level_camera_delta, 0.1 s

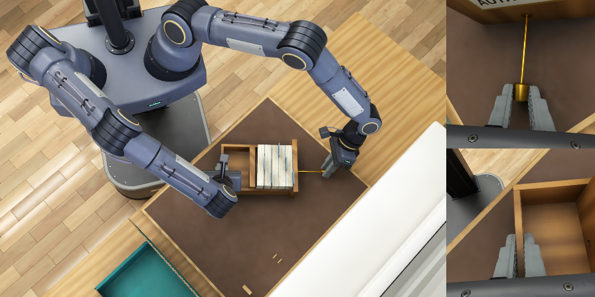R -5 1323 406, 1 77 64, 100 0 -2, 8. L 310 1330 400, -33 86 -39, 3 43 90, 18. Base. Camera 1369, 0 94 33, 100 0 0

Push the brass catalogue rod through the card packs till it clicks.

R500499501500499500492 L470499501500500500482 B500500500
